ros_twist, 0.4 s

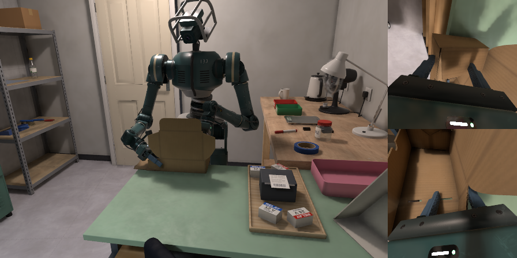R 485 -86 869, 19 83 -52, 93 1 36, 61. L 395 85 917, 45 -16 -88, 89 5 45, 80. Base. Camera 1532 297 1393, -93 -20 -31, -20 98 -3

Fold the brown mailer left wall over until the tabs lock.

right_twist: {linear: {x: 0.000, y: 0.000, z: 0.000}, angular: {x: 0.00, y: 0.00, z: 0.00}}
right_gripper: {position: 0.061}
left_twist: {linear: {x: -0.021, y: -0.014, z: -0.056}, angular: {x: 0.21, y: 0.45, z: -0.04}}
left_gripper: {position: 0.083}
cmd_vel: {linear: {x: 0.000, y: 0.000}, angular: {z: 0.000}}
